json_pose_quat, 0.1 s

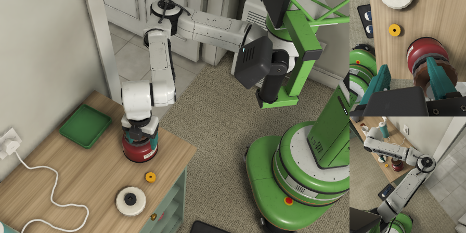R 774 152 175, 0 0 -100, 89 -45 0, 63. Base. Camera 748 694 1080, -8 -56 -82, -99 14 0
{"arm": {"position": [0.774, 0.152, 0.175], "rotation": [0.000, -0.851, -0.525, 0.000], "gripper": 0.063}, "base": [0.000, 0.000, 0.000]}

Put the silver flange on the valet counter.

{"arm": {"position": [0.781, 0.114, 0.204], "rotation": [0.000, -0.851, -0.525, 0.001]}}
